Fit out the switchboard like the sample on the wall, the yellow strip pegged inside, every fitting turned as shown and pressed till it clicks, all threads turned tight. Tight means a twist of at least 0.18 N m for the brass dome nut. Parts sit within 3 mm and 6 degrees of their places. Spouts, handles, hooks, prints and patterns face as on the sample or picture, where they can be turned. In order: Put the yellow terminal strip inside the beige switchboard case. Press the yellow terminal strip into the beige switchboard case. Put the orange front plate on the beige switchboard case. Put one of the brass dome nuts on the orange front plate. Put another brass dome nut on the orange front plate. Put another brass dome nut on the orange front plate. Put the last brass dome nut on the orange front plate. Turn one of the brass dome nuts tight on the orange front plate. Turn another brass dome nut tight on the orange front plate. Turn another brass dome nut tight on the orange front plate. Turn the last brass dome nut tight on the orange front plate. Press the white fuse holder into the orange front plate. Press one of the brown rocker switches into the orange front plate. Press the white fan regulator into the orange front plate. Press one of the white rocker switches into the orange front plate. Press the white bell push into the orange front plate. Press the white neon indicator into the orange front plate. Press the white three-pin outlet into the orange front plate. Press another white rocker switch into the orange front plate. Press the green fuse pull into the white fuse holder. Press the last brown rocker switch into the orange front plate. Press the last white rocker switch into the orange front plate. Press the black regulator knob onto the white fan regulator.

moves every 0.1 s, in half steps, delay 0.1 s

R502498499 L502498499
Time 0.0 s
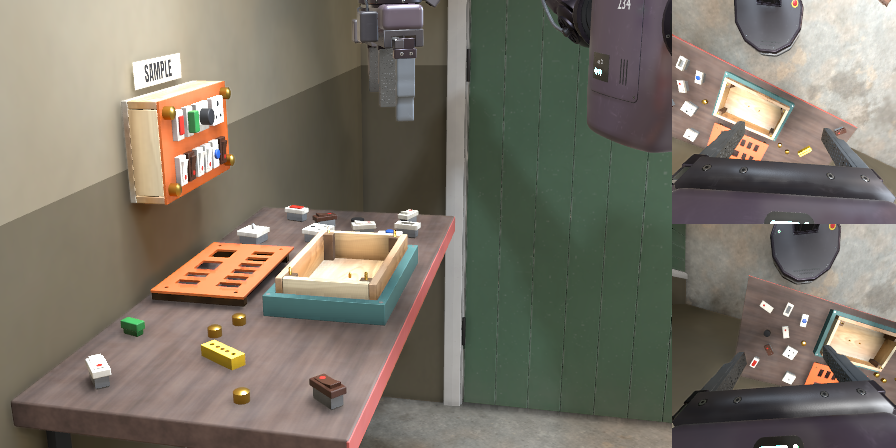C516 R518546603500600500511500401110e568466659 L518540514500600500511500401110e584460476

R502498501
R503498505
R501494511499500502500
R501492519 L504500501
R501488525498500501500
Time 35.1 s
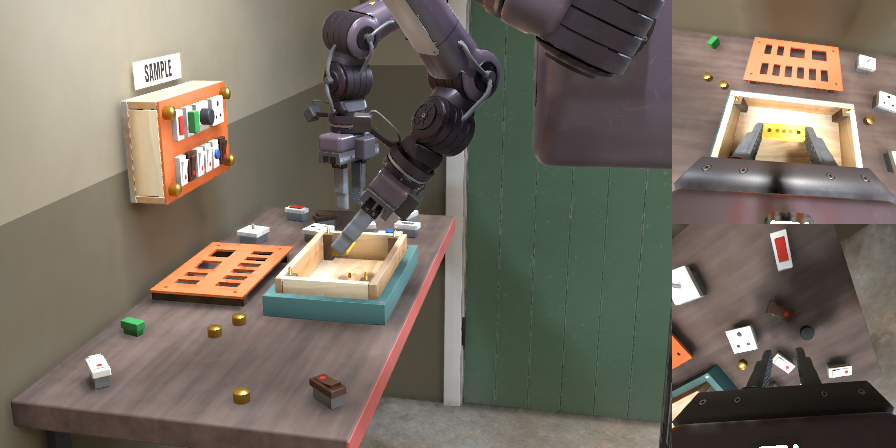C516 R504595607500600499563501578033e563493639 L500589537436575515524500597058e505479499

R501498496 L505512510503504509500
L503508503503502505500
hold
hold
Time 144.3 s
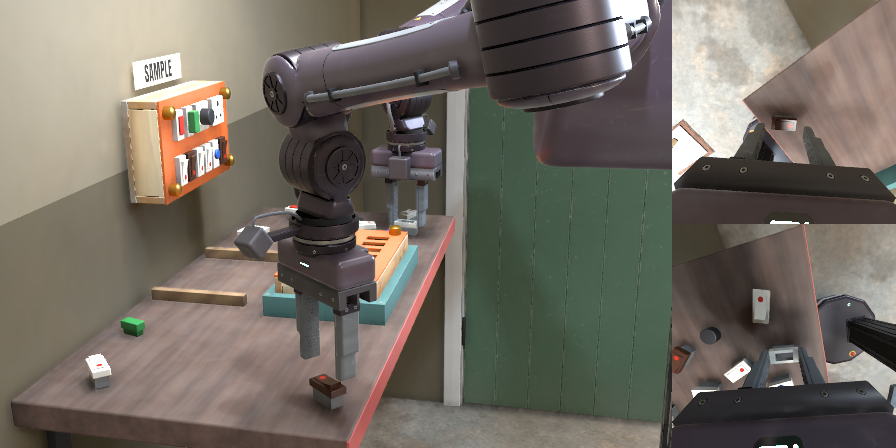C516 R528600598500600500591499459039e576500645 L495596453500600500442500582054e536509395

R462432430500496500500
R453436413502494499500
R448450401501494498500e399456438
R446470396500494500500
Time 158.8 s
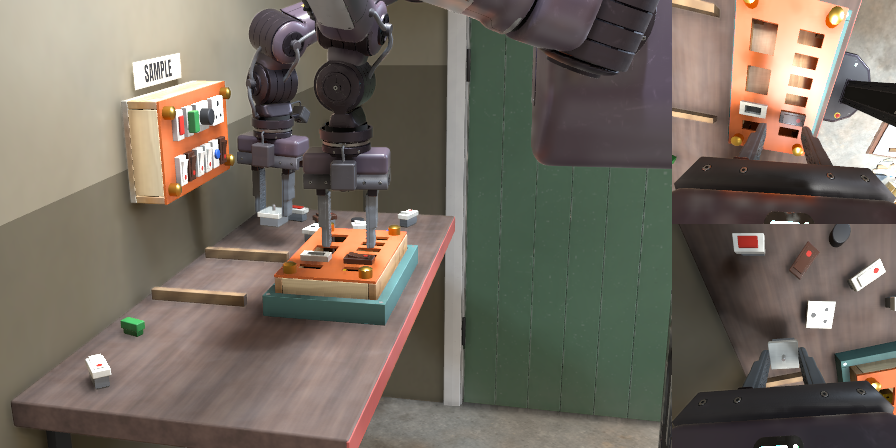C516 R474591591496600501591504459039e538496620 L501586524500600502599500489049e493487457

R576454427501492498500 L415498429508426500500
R566476420501492498500 L408500424508420502500e522516419
R551490415499490498500 L407502422507418504500e525512432
R542498410498490499500 L408500424507418506500
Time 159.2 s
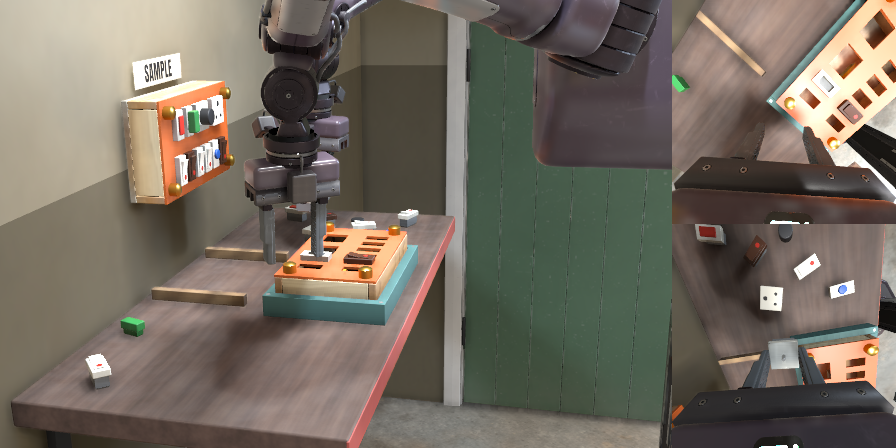C516 R489583575496600501594504465039e542489623 L481586508497600507589500545054e497490437

R530500400500492500500 L409498427507418506500
R520500398500492500500e454496436 L410498425504418507500
R510500405498492499500e459482427 L408500424503418509500
R501502419498494499500e468482434 L410502425503420509500
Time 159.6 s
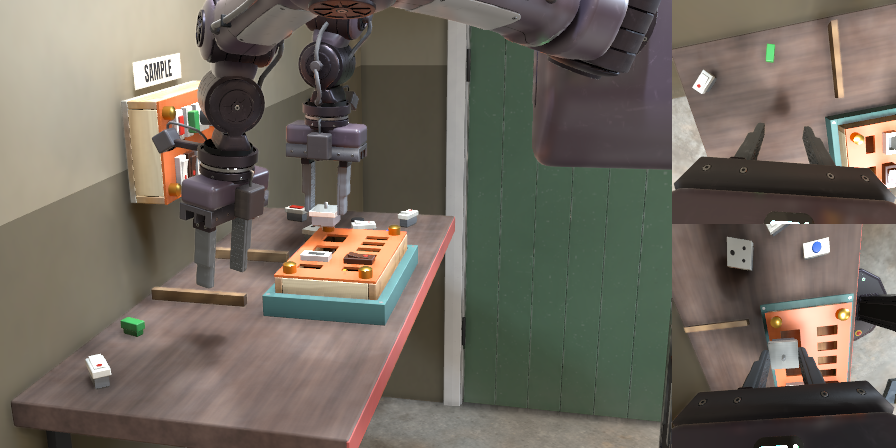C516 R494583553496600501596504471039e535488613 L460586491487599507545500590054e502493426

R498506445500496500500e475496451 L409508427502418509500
R499510468e483508472 L412516430499420510500
R500508487498498501500e491508487 L420530438497428510500
L432542448498440508500
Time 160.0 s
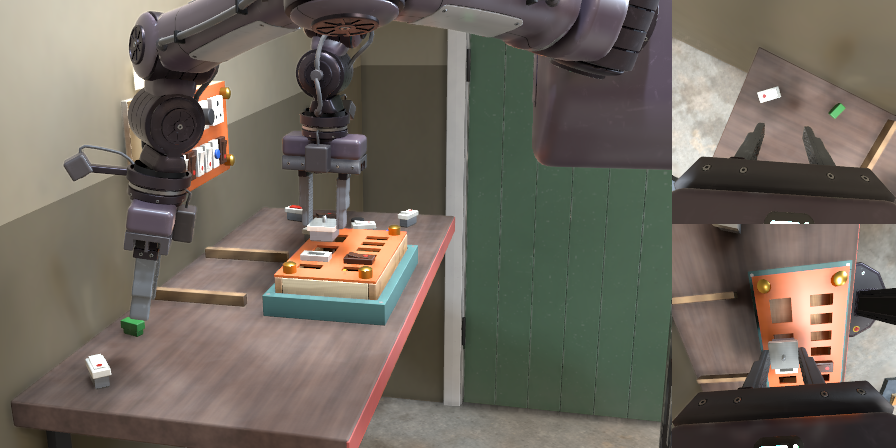C516 R493585542496600501596504474039e529487602 L440589475479598497484500599054e502496425

L452536465498458506500
L475524480499474504500
L490510493499488502500
hold
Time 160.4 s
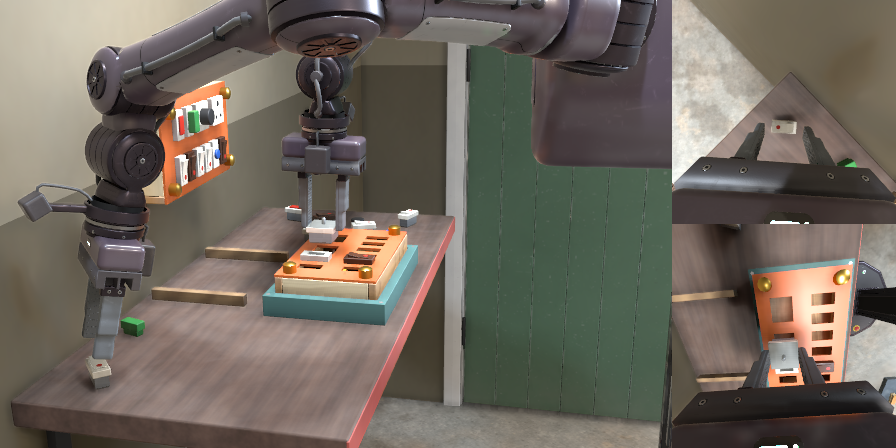C516 R493585542496600500597504474039e529487602 L430596467479597490456500590054e498501430

hold
hold
hold
hold
L503498503
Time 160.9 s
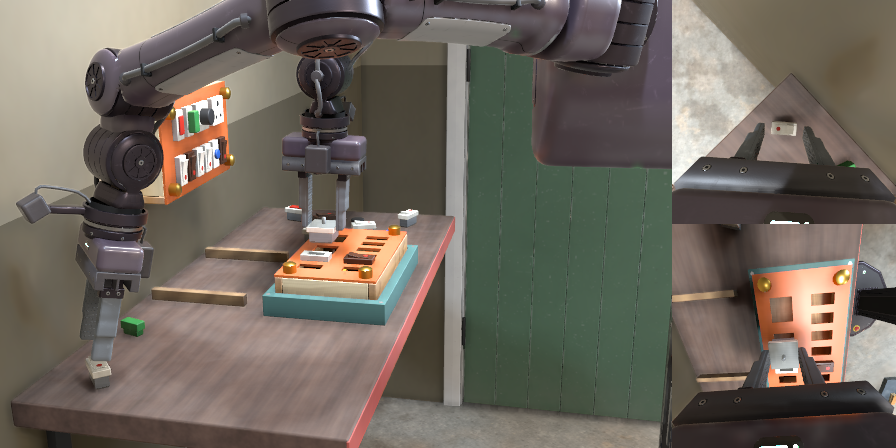C516 R493585542496600500597504474039e529487602 L430596467478597490456500590054e498501430

R503500503 L505496504
L505496504
R503498503
hold
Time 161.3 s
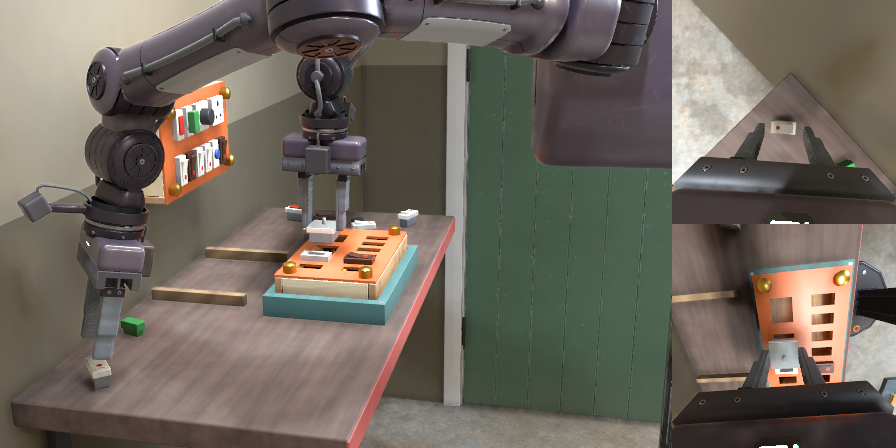C516 R493585542496600500597504475039e529487602 L430596468478597490456500590054e498501430

hold
R502502501 L504504501
R503508503 L504510501
R503512503 L502518501498498501500
R504514501 L501522502
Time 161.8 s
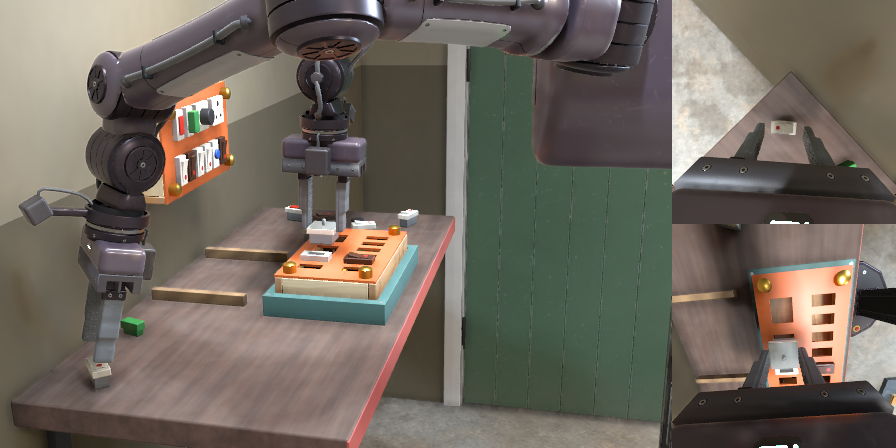C516 R493586542496600500597504475039e529487602 L430597468479597490456500590054e498502431

R502512501 L501520502500500500500
R502510501500502500500 L502512501500500500460
R504508501 L504504499500500500460
R504506501 L504498501500500500460
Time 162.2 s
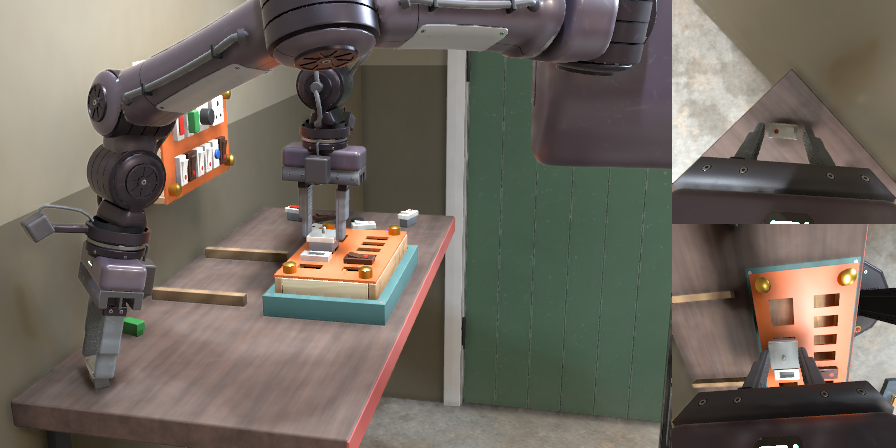C516 R493589542496600500596504474039e528489602 L430602468478597489456500590054e497504432

L504498501
L504498501500500500460
L504498501500500500490
L502498501500500500490
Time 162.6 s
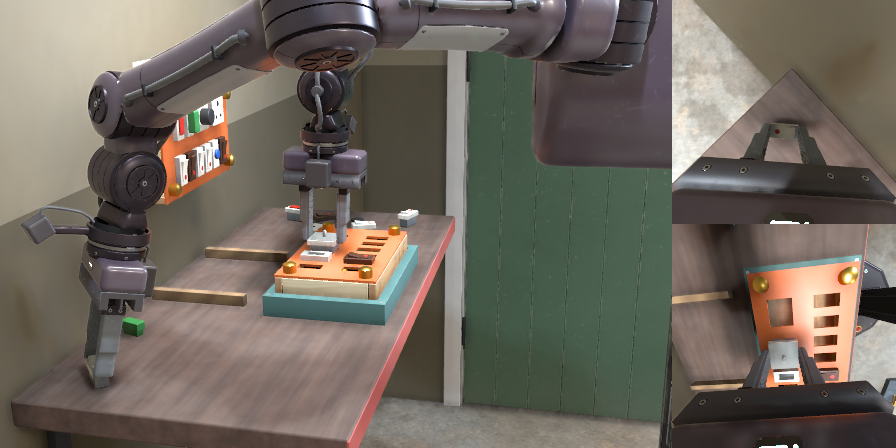C516 R493590542496600500596504474039e528490602 L430602468479597489456500590039e497504432

L502498501500500500490
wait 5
R502502501
R502508501
R504514501
